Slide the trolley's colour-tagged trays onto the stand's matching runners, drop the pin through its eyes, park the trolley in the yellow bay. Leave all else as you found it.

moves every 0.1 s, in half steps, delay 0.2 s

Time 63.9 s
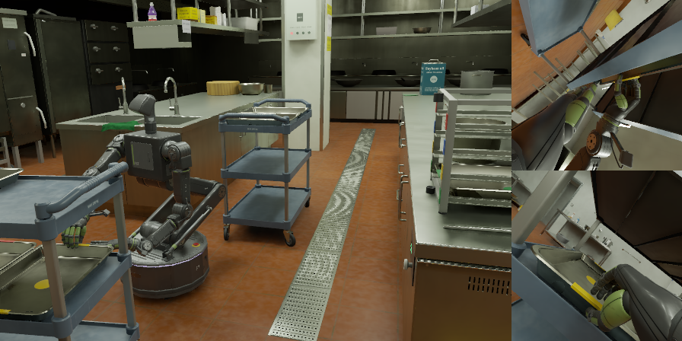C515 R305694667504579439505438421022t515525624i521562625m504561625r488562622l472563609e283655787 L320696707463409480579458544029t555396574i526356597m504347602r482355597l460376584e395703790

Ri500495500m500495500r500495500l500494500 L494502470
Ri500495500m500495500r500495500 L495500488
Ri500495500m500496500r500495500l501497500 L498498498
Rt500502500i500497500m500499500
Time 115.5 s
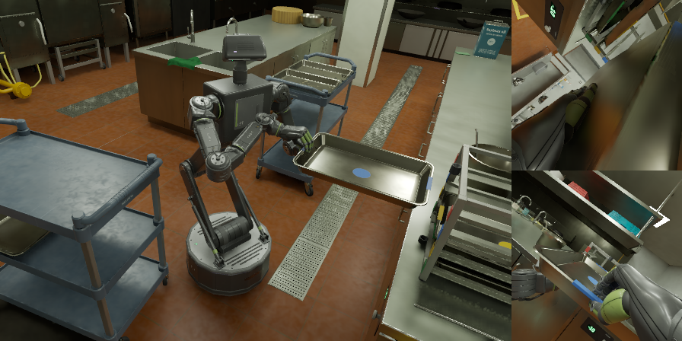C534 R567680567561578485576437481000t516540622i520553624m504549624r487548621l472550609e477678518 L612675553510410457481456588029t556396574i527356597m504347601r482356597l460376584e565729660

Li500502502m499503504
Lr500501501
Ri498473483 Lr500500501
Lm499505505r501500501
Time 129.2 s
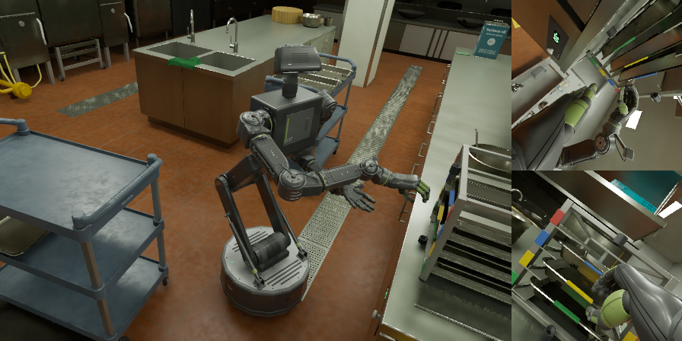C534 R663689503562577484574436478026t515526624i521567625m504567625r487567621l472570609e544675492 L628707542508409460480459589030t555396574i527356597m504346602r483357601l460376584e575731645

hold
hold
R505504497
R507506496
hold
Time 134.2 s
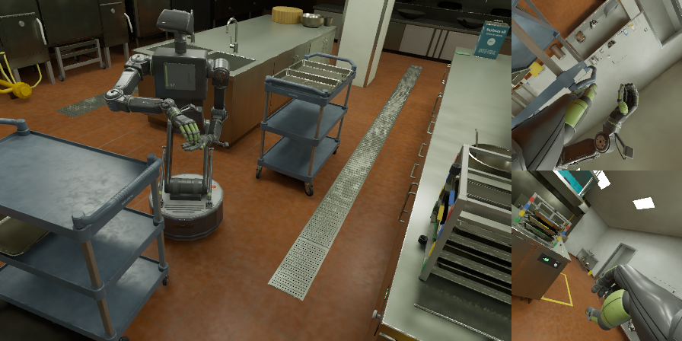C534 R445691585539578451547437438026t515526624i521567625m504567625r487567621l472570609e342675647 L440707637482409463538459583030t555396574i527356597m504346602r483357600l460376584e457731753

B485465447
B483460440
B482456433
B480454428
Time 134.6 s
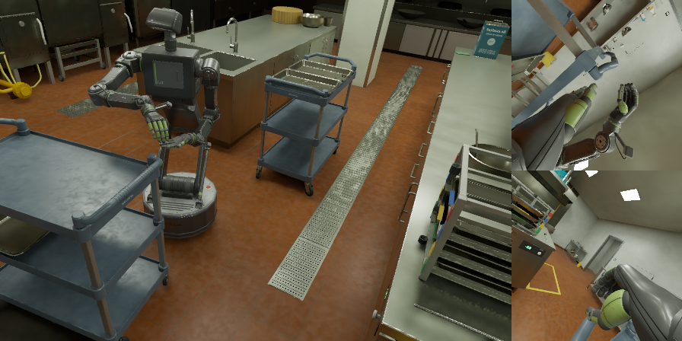C534 R407690587532578446537437432026t515526624i521567625m504567625r487567621l472570609e318675661 L410707639477409466549459577030t555396574i527356597m504346602r483357600l460376584e446731751

B478452423
B477450422
B478450423
B478450423
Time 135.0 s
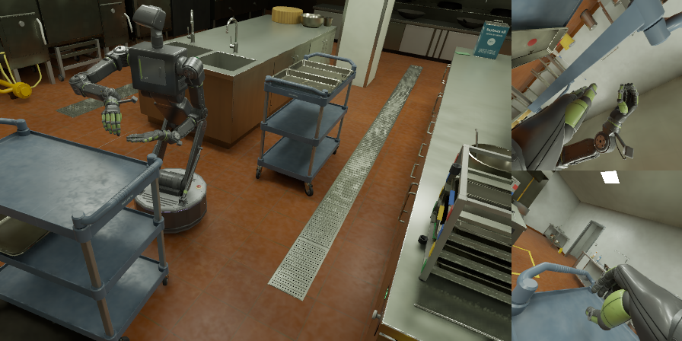C534 R360691596521578441523437426026t515526624i521567625m504567625r487567621l472570609e283675691 L373707647471409471563459565030t555396574i527356597m504346602r483357600l460376584e428731750

B479452426
B481455430
B482459436
B484464444
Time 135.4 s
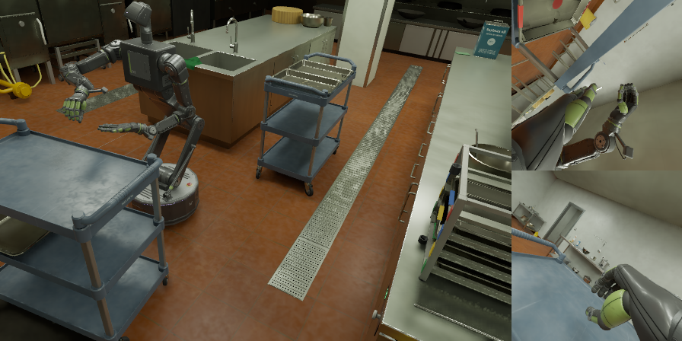C534 R300690624505578437503437422026t515526624i521567625m504567625r487567621l472570609e254675730 L326707670464409480578459547030t555396574i527356597m504346602r483357600l460376584e409731754

B487469452
B490475460
B493481471
B496488482
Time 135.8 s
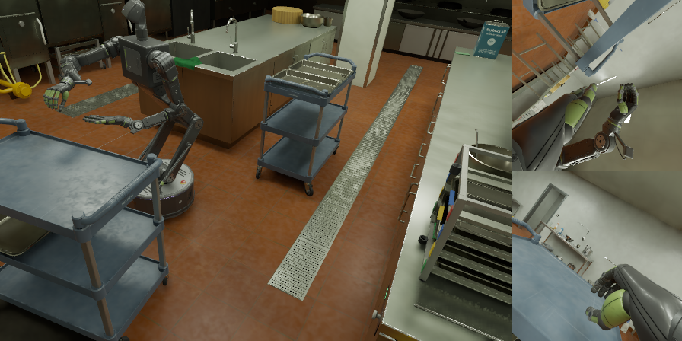C534 R267690650495578437490437423026t515526624i521567625m504567625r487567621l472570609e239675763 L300707691461409486585459533030t555396574i527356597m504346602r483357600l460376584e395731760

B498495493
hold
hold
hold
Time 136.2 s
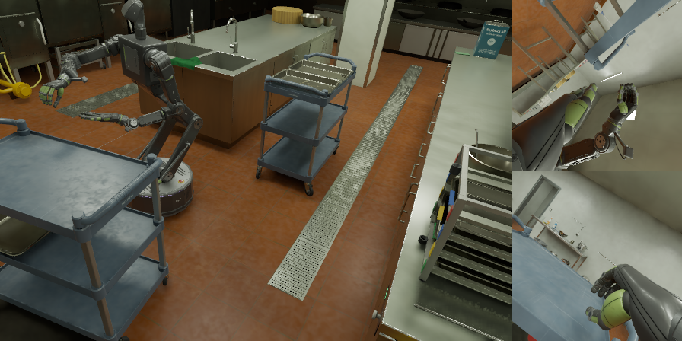C534 R259690658492578437487437424026t515526624i521567625m504567625r487567621l472570609e235675775 L294707697461409488586459529030t555396574i527356597m504346602r483357600l460376584e390731762

hold
hold
hold
Lr499497496
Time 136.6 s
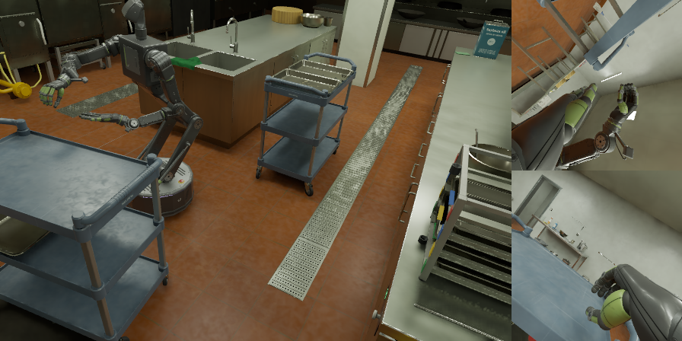C534 R260690657492578438487437423026t515526624i521567625m504567625r487567621l472570609e235675775 L294707696461409488586459529030t555396574i527356597m504346602r483357600l460376584e390731762

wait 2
L500500502r500498498
R500504502e500506500 L500504502e500506500
R500512502e500516500 L500512502r500498497e500516500
R502522501e500524500 L502520501r500498497e500524500
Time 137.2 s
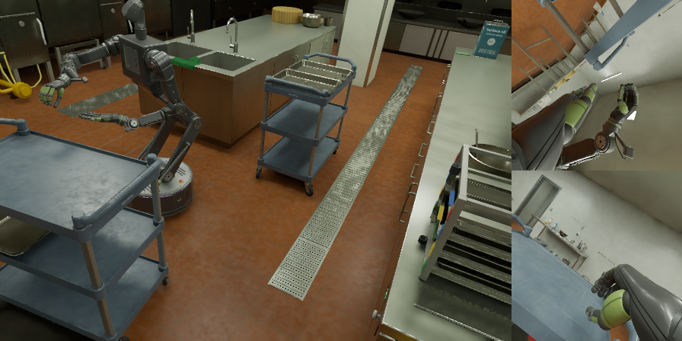C534 R259691657491578438487437423026t515526624i521567625m504567625r487567621l472570609e235675775 L294707697461409488586459529030t555396574i527356597m504346602r482355598l460376584e390731762

R502526501e500530500 L502526501r500500499e500530500
R500532502e500536500 L500534502r500501501e500536500
R500540502e500542500 L500542502e500540500
R500546502e500546502 L500546502e498542500
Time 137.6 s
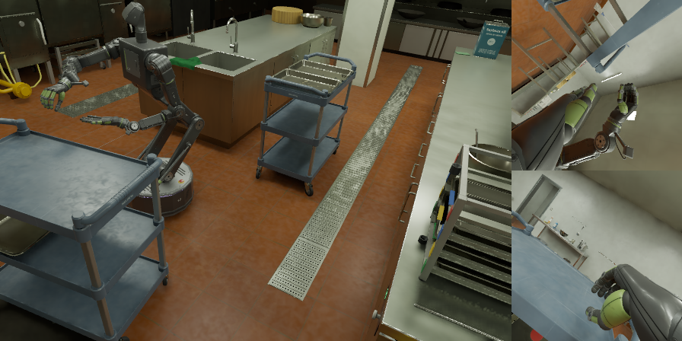C534 R260695657491578438487437423026t515526624i521567625m504567625r487567621l472570609e235680775 L294712697461409488586459529030t555396574i527356597m504346602r482354596l460376584e390736762

R502548501e500548502 L500546502e498542500
R502544501e500544500 L500542500e498540500
R500538502e500540500 L500540500e500540500
R500536502e500540500 L502538501e500540500
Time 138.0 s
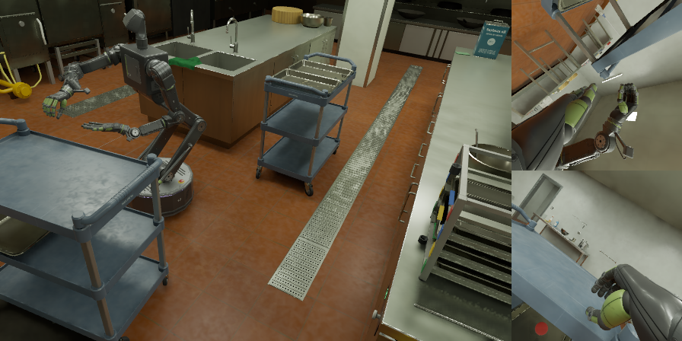C534 R259706657491578438487437423026t515526624i521567625m504567625r487567621l472570609e235690775 L294722697461409488586459529030t555396574i527356597m504346602r482355597l460376584e390745762

R500536502e500540500 L500538502e500540500
R500536502e500538500 L500536502e500540500
R500538502e500540500 L500538502e500540500
R500536502e500540500 L500536502e502540500
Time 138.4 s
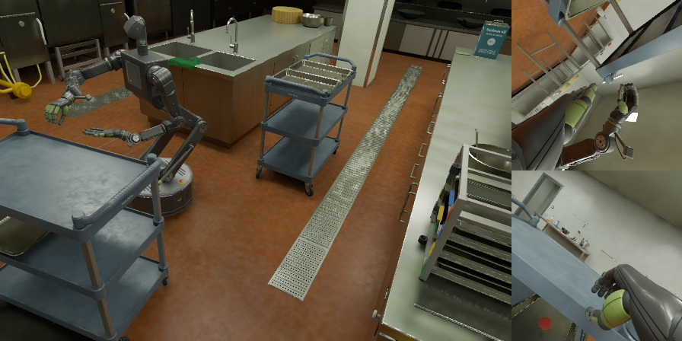C534 R259716657491578438487437423026t515526624i521567625m504567625r487567621l472570609e235699776 L294733697461409488586459529030t555396574i527356597m504346602r482355597l460376584e390754762

R502538501e500540500 L500538500e500540500
R500538500e500540500 L502538500e500540500
R500536500e500538500 L500536502e500540500
R500538502e500540500 L500538502e500540500
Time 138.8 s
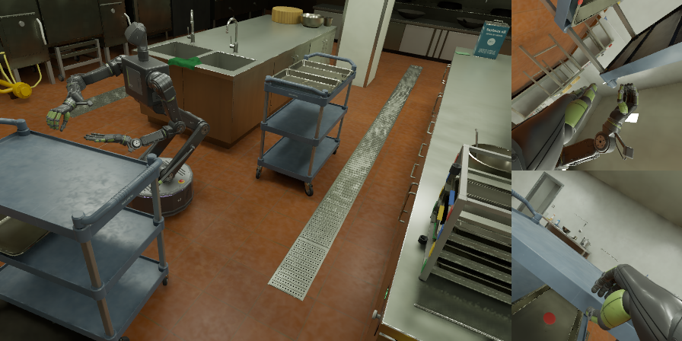C534 R260724657491578438487437423026t515526624i521567625m504567625r487567621l472570609e235708776 L294740697461409488586459529030t555396574i527356597m504346602r482355597l460376584e390763762

R502538501e500540500 L500540500e500540500
R500538502e500540500 L500538500e500540500
R500536500e500538500 L500536502e502540500
R500538500e500540500 L500538502e500540500
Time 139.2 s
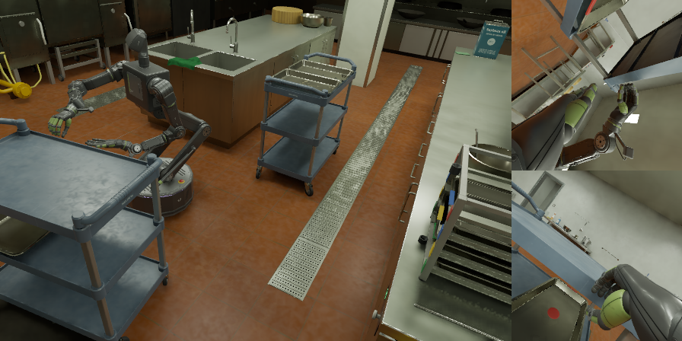C534 R260734657491578438487437423026t515526624i521567625m504567625r487567621l472570609e235717776 L294750697461409488586459529030t555396574i527356597m504346602r482355597l460376584e390772762

R500538500e500540500 L500538500e500540500
R500538502e500540500 L500538500e500540500
R500540502e500542500 L500540500e500540500
R500538502e500540500 L500538500e500540500
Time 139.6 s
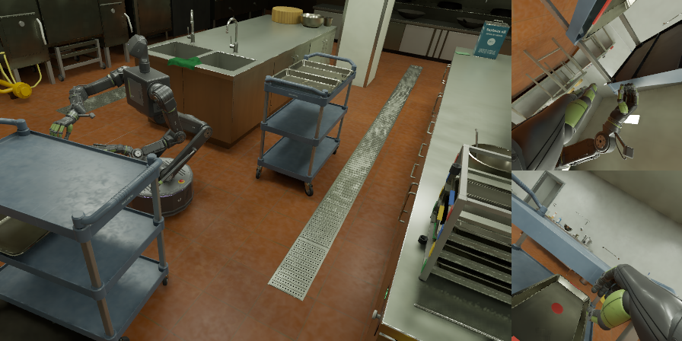C534 R260743657491578438487437423026t515526624i521567625m504567625r487567621l472570609e235726775 L294759697461409488586459529030t555396574i527356597m504346602r482355597l460376584e390781762

R500536500e500538500 L500536500e500540500
R500536500e500538500 L500536502e502540500
R500538500e500540500 L500538502e500540500
R500540500e500540500 L500540500e500540500
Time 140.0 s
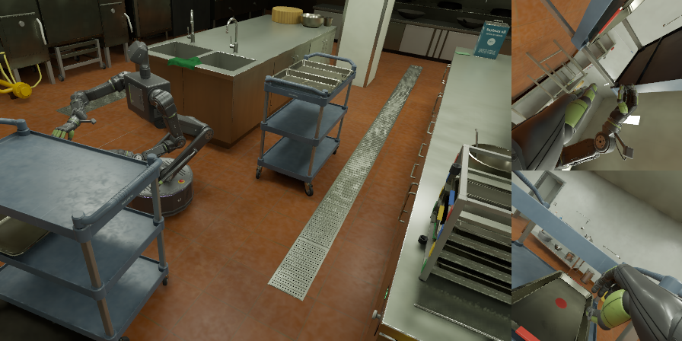C534 R260751657491578438487437423026t515526624i521567625m504567625r487567621l472570609e235735776 L294768697461409488586459529030t555396574i527356597m504346602r482355597l460376584e390790762

R500538500e500540500 L500540500e500540500
R500538502e500540500 L500538500e500540500
R500538502e500540500 L500538500e500540500
R500538500e500538500 L500536500e500540500
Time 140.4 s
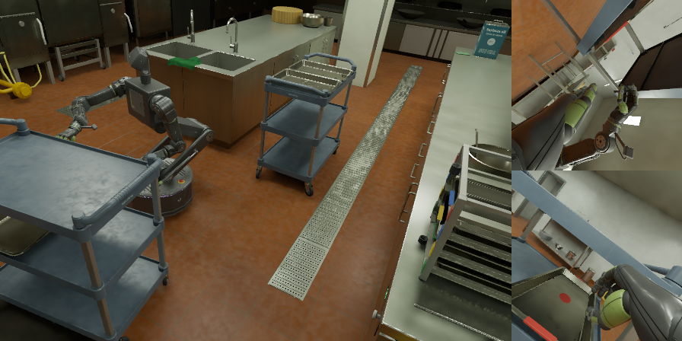C534 R260760657491578438487437423026t515526624i521567625m504567625r487567621l472570609e235744775 L294777697461409488586459529030t555396574i527356597m504346602r482355597l460376584e390798762

R500534500e500536498 L500534500e502540500
R500526500e498532499 L500526502e504540499
R500518500e498524500 L500520502e504530499
R500510500 L500510500e500514500
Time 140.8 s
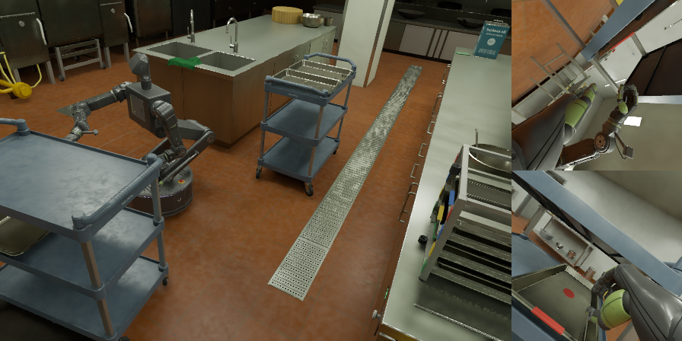C534 R260768657492578438487437423026t515526624i521567625m504567625r487567621l472570609e235752775 L294785697461409488586459529030t555396574i527356597m504346602r482355597l460376584e390807762

Le500502500
hold
hold
hold
R503512495
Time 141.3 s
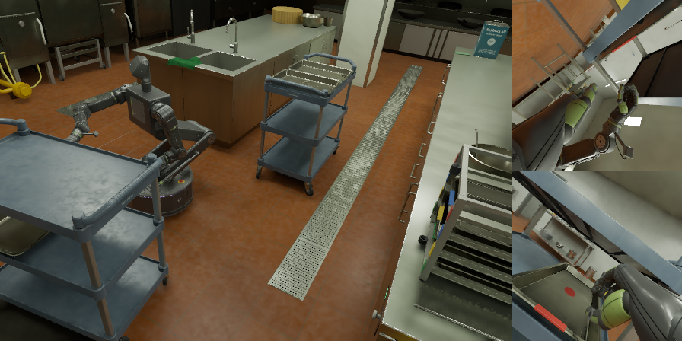C534 R260770657491578438487437423026t515526624i521567625m504567625r487567621l472570609e235755775 L294787697461409488586459529030t555396574i527356597m504346602r482355597l460376584e390811762

R507528486
R512550472502498501500
R517568463502496501500
R518578458
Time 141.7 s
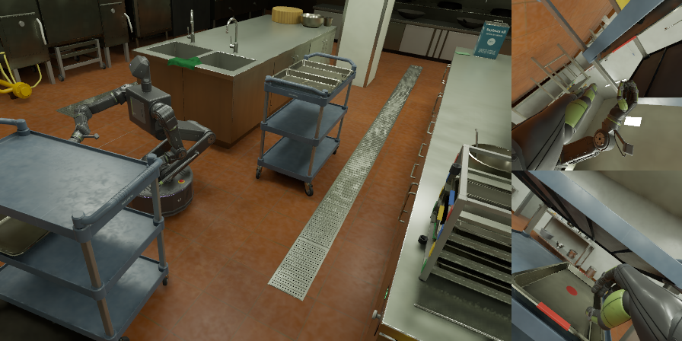C534 R261775655492578438487437423026t515526624i521567625m504567625r487567621l472570609e236757774 L294787697461409488586459529030t555396574i527356597m504346602r482355597l460376584e390811762

R517574461500498502500e544532470
R513554470e535520475
R508532482500498502500e525514483
R504516493
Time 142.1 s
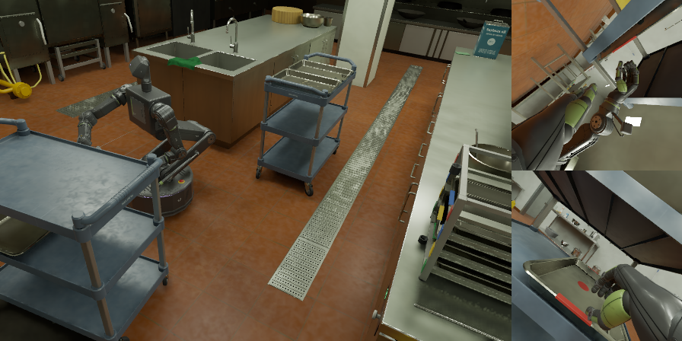C534 R264791646492579439490438422026t515526624i521567625m504567625r487567621l472570609e245765768 L294787697461409488586459529030t555396574i527356597m504346602r482355597l460376584e390811762

R501504498500500500500
R500498500
hold
hold
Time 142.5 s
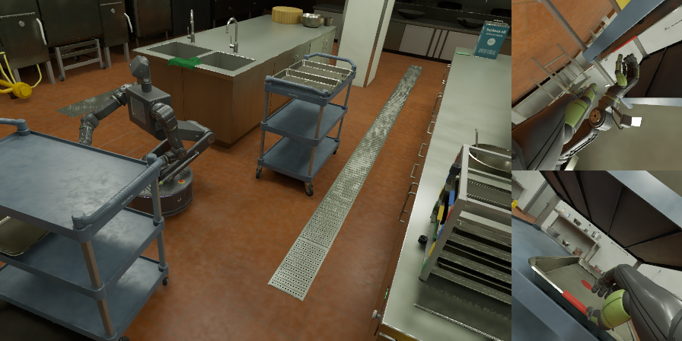C534 R265794644492579439490438422026t515526624i521567625m504567625r487567621l472570609e249767765 L294787697461409488586459529030t555396574i527356597m504346602r482355597l460376584e390811762

hold
R499498502
R499496504
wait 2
R500506494 L496504493
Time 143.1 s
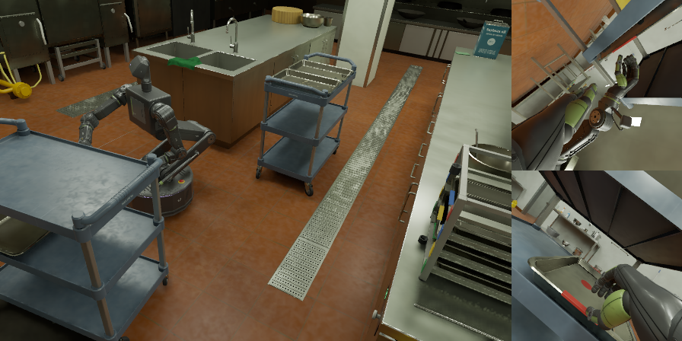C534 R265794645492579439490438422026t515526624i521567625m504567625r487567621l472570609e248767766 L294787697461409488586459529030t555396574i527356597m504346602r482355597l460376584e390811762

R499514486 L493510481
R498526478 L487520466
R495534472e531504478 L482530453
R497532474e531498476 L479534443
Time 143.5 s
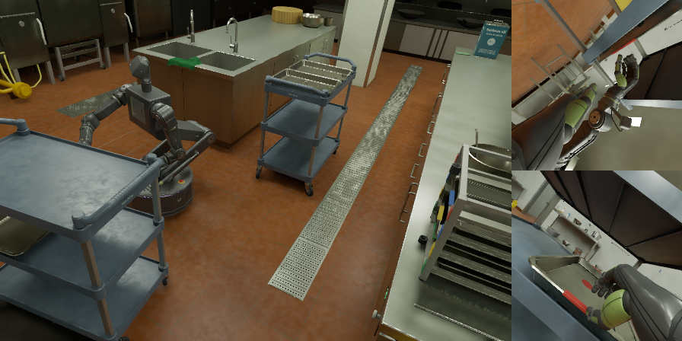C534 R265796643492579439490438422026t515526624i521567625m504567625r487567621l472570609e250767765 L293789694461409488586459529030t555396574i527356597m504346602r482355597l460376584e389812760

R497526480i500496500m500496500r500495500l500495500e528500481 L479534441501500498500
R499516488 L479534441
R499508494i500496500m500495500l500495500 L477534440
Ri500496500m500495500r500495500l500495500 L477534440
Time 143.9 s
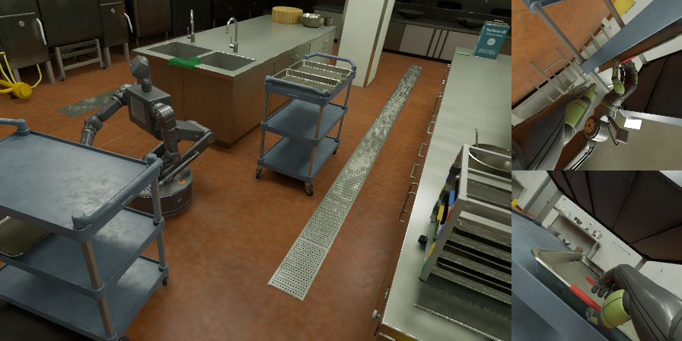C534 R264803637492579439490439422024t515526624i521565625m504566625r487565621l472567609e256767760 L289796681460409487586458529030t555396574i527356597m504346602r482355597l460376584e382814751

Ri500496500m500495500l500495500 L478532444
Ri500495500m500495500r500495500l500495500 L481530449
Ri500495500m500495500r500495500l500495500 L485524456
Ri500495500m500495500r500495500l500495500 L489514474
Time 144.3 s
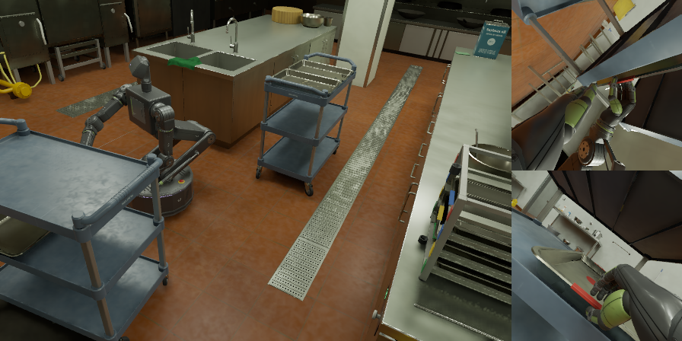C534 R264804637492579439490438422018t515526624i521560625m504560625r487559621l472561609e258768759 L284804668460409487586458529030t555396574i527356597m504346602r482355597l460376584e373814739

Ri500495500m500495500r500495500l500495500 L495504489
Rt500499500i500495500m500495500r500495500l500496500 L499500496
Rt500503500i500499500m501500500l500497500
Rt501515497i499494498m500497499
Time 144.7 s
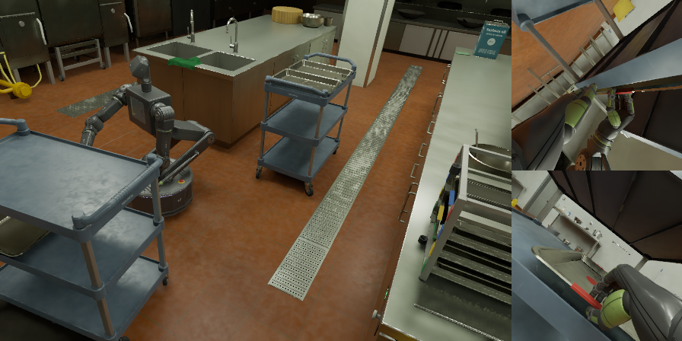C534 R264804637492579439490438422013t515527624i521555625m504554625r487554622l472556609e258768759 L282807663460409487586458529030t555396574i527356597m504346602r482355597l460376584e368813732

Rt503530489i499486493m501494496r500497500l500496500
Rt505541480i498478489m501489494l500497500
Rt505540478i498476486m501490494
Rt504537480i497475486m500490494r500498500l500498500
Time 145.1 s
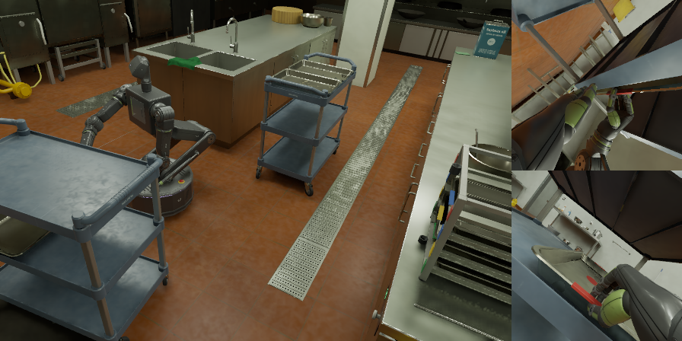C534 R264804637492579439490439422003t516533623i521552625m504550624r487550622l472552609e258768759 L282807662460409487586458529030t555396574i527356597m504346602r482355597l460376584e368813732

R502494501t503534481i497474485m499488494
R503490503i497473485
R503482505r502493496
R503468512
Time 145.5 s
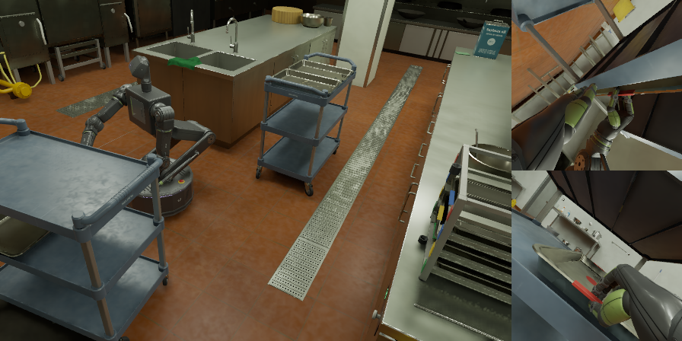C534 R264804637492578438490438423000t517539621i521552625m505550624r487548622l472549609e258769759 L282807663460409487586458529030t555396574i527356597m504346602r482355597l460376584e368813732

R508458523
R515462544
R522470563
R529480581t503532483m501489493r501495497e447506553
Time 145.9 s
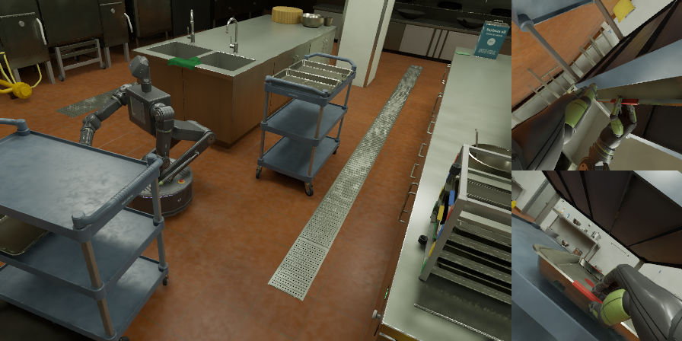C534 R265798639492578438490437423000t517539621i521552625m504549624r488547621l472549609e254767761 L282807662460409487586458529030t555396574i527356597m504346602r482355597l460376584e368813732

R534488594501500498500e451512558
R538494600e457516560
R540494599
R540492599
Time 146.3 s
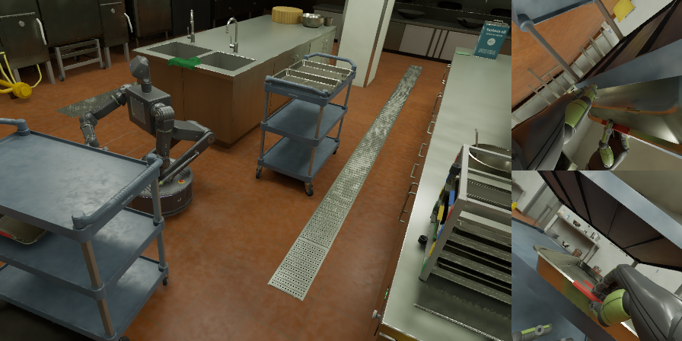C534 R272794658492578438489437423000t517539621i521552625m504549624r488547621l472549609e243769773 L282807663460409487586458529030t555396574i527356597m504346602r482355597l460376584e368814732

R537492598
R537494598e480512551 L500496502
R539492597t502532483r501496498e483508548 L500488502
R539492597e489512546 L500474502
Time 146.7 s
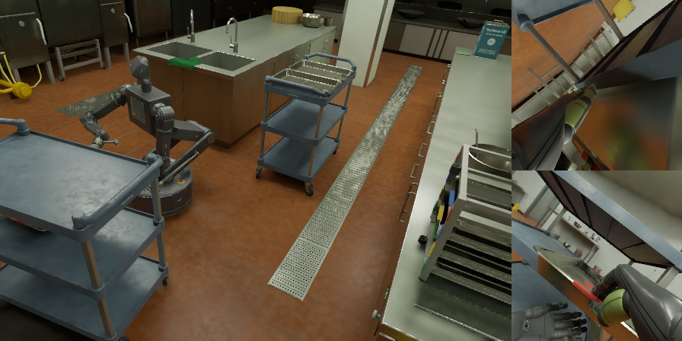C534 R280794680492578438489438423000t517539621i521552625m504549624r488546621l472549609e237775786 L282807663460409487586458529030t555396574i527356597m504346602r482355597l460376584e368814732

R539492597e493516545 L500458502
R531494583e495514536 L499448502
R524494564t501531484i497473484m501489493 L498438500
R515490535 L502434500
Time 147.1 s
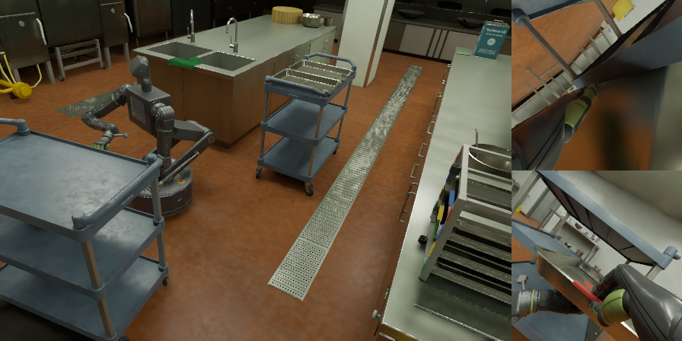C534 R288792701492578438490438423000t517539621i521552625m504549624r488546621l472549609e234778798 L282801663460409487586458529030t555396574i527356597m504346602r482355597l460376584e370814733

R512484514 L503432497i500503503e528498489
R510468498 L506416490499500502500i501503503
R512448489 L509408487t501501502i502503503
R513432484e499466447 L513406486t501501502
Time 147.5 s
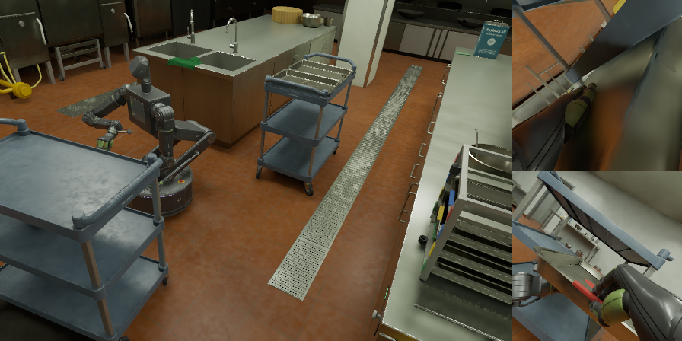C534 R290790708492578438490437423000t517539621i521552625m503549624r488547621l472549609e234780801 L282790663458410485585456528031t554395573i526354595m504345600r482355597l460376584e375814733

R513430484e498460443 L513412484t501501502m501503503r500502502
R511446487e501468454 L508432490t500501502i501503503r500503503e506494474
R508466492e503478470 L505452495i501504504m500504504e495498489
R503484497 L503472497m500504505r499503503e491500498
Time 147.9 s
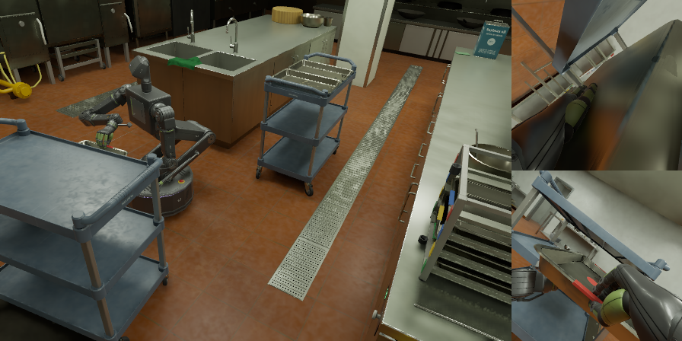C534 R293775705492578438490437423000t517539621i521552625m503549623r488547621l472549609e234774791 L285771659458410486585456528031t556396574i527355595m504345600r483354596l460376584e382812725

R500496500t500531484m502488493 Lr499503503e490500501
L499490502i500503504r499503504
Li500502503
Li500504504m500504504
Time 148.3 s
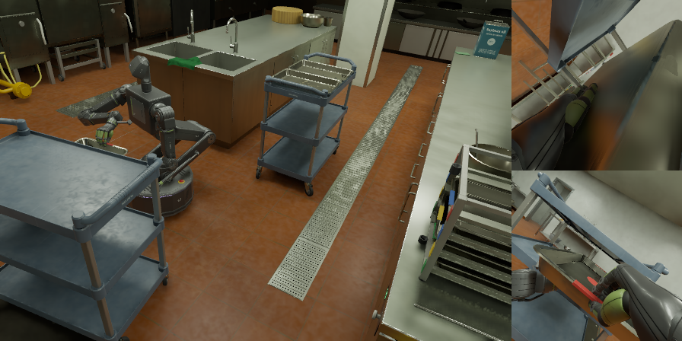C534 R294772704492578438490437423000t517539621i521552625m504549624r488547621l472549609e234771787 L286768658458410486585456528030t556396574i527356596m505346601r483355596l460376584e382812724

Li500503504m500504505 B493499500
Li500503504 B482497500
Li500503504m500504504 B469494500
Rt500530485i497472484 Li500503503m500503503 B458491501
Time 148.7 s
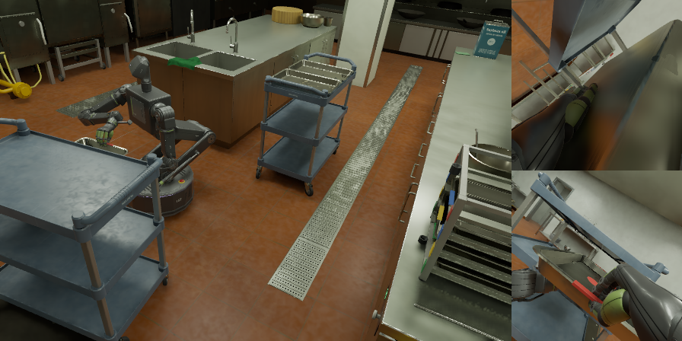C534 R295772705492578438490437423000t517539621i521552625m504549624r488547621l472549609e235771788 L286769659458410485585456528030t556396574i527356596m505346601r483355597l460376584e383812725

Li500502502 B449490501
Li500503503m500504504 B443489501
Lt499500501 B440488501
B439488501
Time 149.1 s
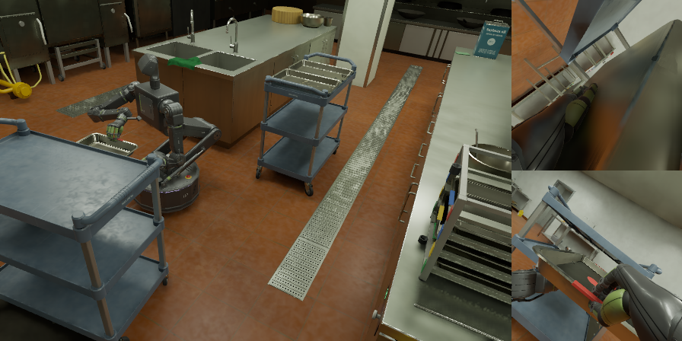C534 R306772722492578438490437423000t517539622i521552625m504549624r488547621l472549609e244771803 L298768676458410486585456529030t556396575i527356597m505346602r483355598l460376584e392812740

Lr499502502 B441488500
B446489500
R498504499 B454491501
Lt499500500 B463493501
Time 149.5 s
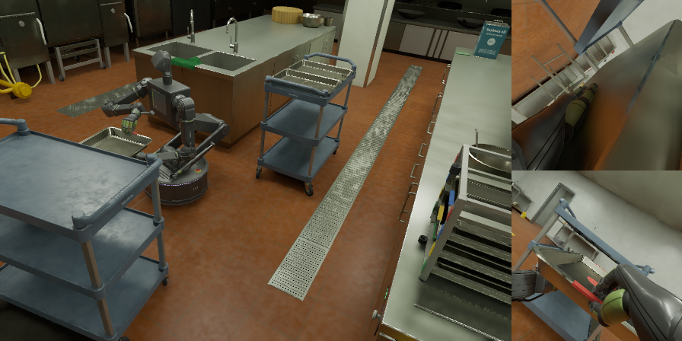C534 R321772745492578438491437423000t517538622i521551625m504549623r488547621l472549609e259771825 L313768699459410486585456529029t556396575i527357597m504347602r482356598l460376584e407812763

B474495500
B486497500
hold
Rt499530485i497473483 Lt499500501r500501501
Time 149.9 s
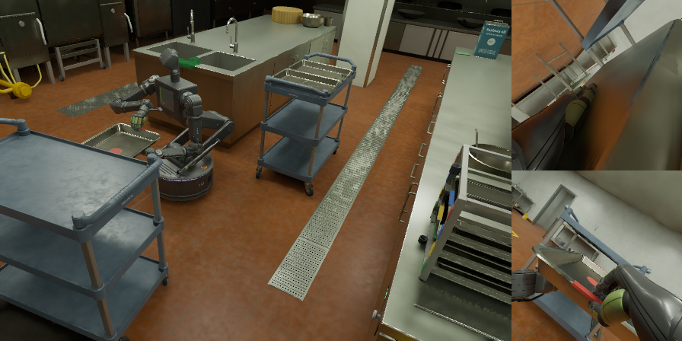C534 R329771758492578437491437423000t517538622i521551625m505549623r488546621l472549609e269771840 L321767712459410486585456529029t554396574i527357597m505347602r482356598l460376584e417812778

hold
hold
Lt501501500m499503504
Li499503503
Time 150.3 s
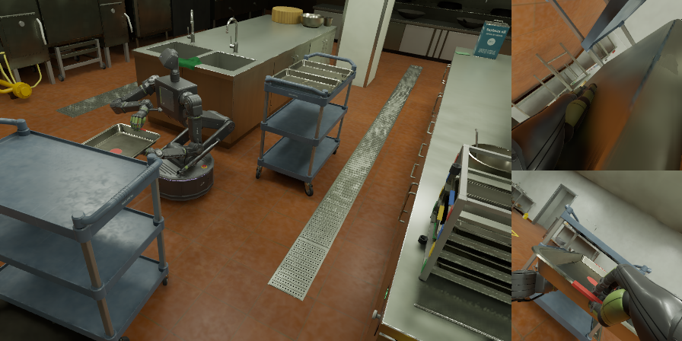C534 R329772757492578438491437423000t516538622i521551625m505549623r488546621l472549609e269771841 L321768711459410485585456529029t554396574i527357597m505347602r482355598l460376584e417812778

hold
Lt500500501
Lt501500501
Lt500500501m499503503
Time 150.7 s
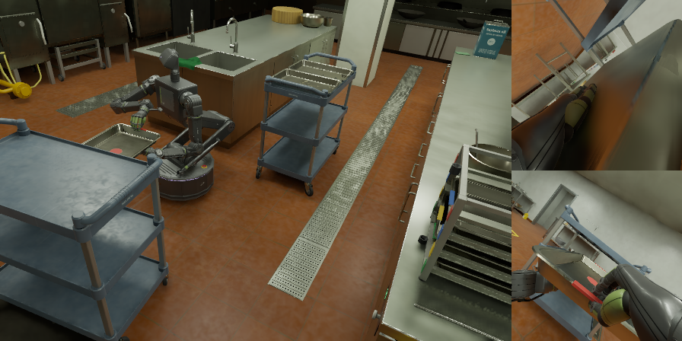C534 R329772758492578438491437423000t516538622i521551625m505549623r488546621l472549609e269771841 L321768712459410485585456529029t554396574i527357597m505346602r482355597l460376584e417812778

R500496502500500500500 L500496502500500500500t500501500
R500490502e500494500 L500490502t501501500m500503503e500494500
R500486502e500486500 L500480502t501501500r500501501e496486501
R500482502e500478500 L498470500t499500501i500503504m500503504e492480500
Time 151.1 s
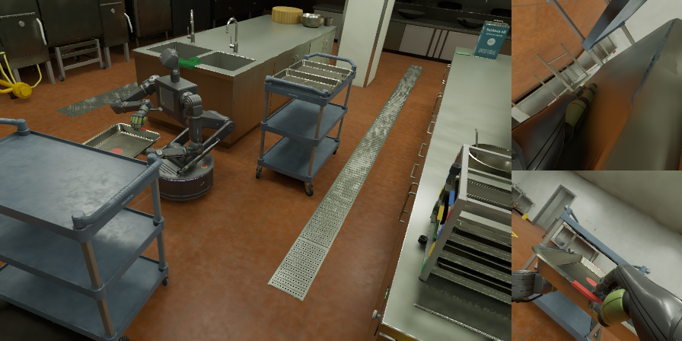C534 R329771758492577437491436423000t516538622i521551625m505549623r488546621l472549609e269771841 L321768712458411485584455529029t554395574i526357596m504347602r482355598l460376584e417812778

R500476502e500472500 L498466500t500500501e492474502
R500468500e500466500 L500460502t499500501e492468502
R500460502e500460500 L500452502e494462501
R500456502e500456498 L499446502t500501501m501504504e494458500
